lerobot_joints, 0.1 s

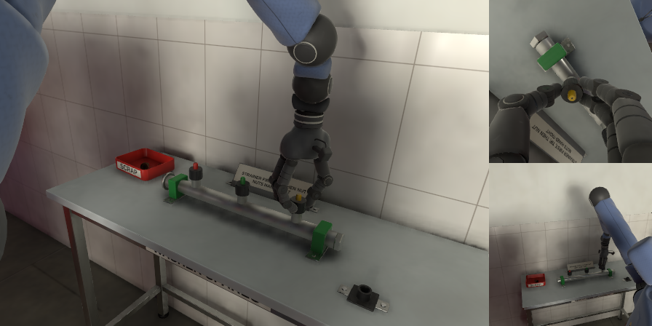R joints 139 15 119 115 32 28 48, 463 -749 906, -1 0 -100, 0 100 0, 26, tips 0 -25 177, 15 23 178, -15 24 178. Torso joints 561. Base. Camera -159 -408 1293, 87 -29 -40, -30 -95 4
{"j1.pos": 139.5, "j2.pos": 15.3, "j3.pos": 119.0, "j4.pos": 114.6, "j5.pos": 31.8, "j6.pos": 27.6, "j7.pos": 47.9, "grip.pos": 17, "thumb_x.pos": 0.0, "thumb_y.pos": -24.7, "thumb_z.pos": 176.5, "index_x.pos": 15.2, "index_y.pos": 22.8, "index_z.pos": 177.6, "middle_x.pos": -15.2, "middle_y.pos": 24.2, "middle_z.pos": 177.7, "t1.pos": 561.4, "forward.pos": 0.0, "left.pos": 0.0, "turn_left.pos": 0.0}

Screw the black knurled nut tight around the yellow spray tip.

{"j1.pos": 142.4, "j2.pos": 16.8, "j3.pos": 121.4, "j4.pos": 114.8, "j5.pos": 27.0, "j6.pos": 28.4, "j7.pos": 72.3, "grip.pos": 7, "thumb_x.pos": 0.0, "thumb_y.pos": -12.3, "thumb_z.pos": 172.6, "index_x.pos": 15.2, "index_y.pos": 15.9, "index_z.pos": 175.5, "middle_x.pos": -15.2, "middle_y.pos": 15.4, "middle_z.pos": 175.0, "t1.pos": 561.5, "forward.pos": 0.0, "left.pos": 0.0, "turn_left.pos": 0.0}
